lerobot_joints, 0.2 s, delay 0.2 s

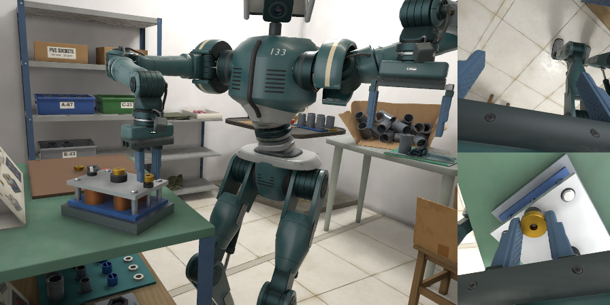R joints 88 23 -97 88 -91 82 168, 486 -70 117, 0 0 -100, 97 -23 0, 28. L joints 30 115 -21 122 113 -87 21, 293 425 279, 0 0 -100, 0 -100 0, 110. Torso joints 382. Base. Camera 1037 505 361, -82 -53 -22, -55 83 5
{"right_j1.pos": 88.3, "right_j2.pos": 22.9, "right_j3.pos": -97.0, "right_j4.pos": 87.7, "right_j5.pos": -91.0, "right_j6.pos": 82.3, "right_j7.pos": 168.0, "right_grip.pos": 26, "left_j1.pos": 29.6, "left_j2.pos": 114.5, "left_j3.pos": -21.3, "left_j4.pos": 122.0, "left_j5.pos": 113.5, "left_j6.pos": -87.4, "left_j7.pos": 20.8, "left_grip.pos": 100, "t1.pos": 382.1, "forward.pos": 0.0, "left.pos": 0.0, "turn_left.pos": 0.0}

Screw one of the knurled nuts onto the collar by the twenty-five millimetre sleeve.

{"right_j1.pos": 88.1, "right_j2.pos": 22.9, "right_j3.pos": -96.9, "right_j4.pos": 87.7, "right_j5.pos": -91.2, "right_j6.pos": 82.4, "right_j7.pos": 144.6, "right_grip.pos": 35, "left_j1.pos": 29.6, "left_j2.pos": 114.5, "left_j3.pos": -21.2, "left_j4.pos": 121.9, "left_j5.pos": 113.5, "left_j6.pos": -87.4, "left_j7.pos": 20.8, "left_grip.pos": 100, "t1.pos": 382.0, "forward.pos": -0.1, "left.pos": -0.1, "turn_left.pos": 0.0}
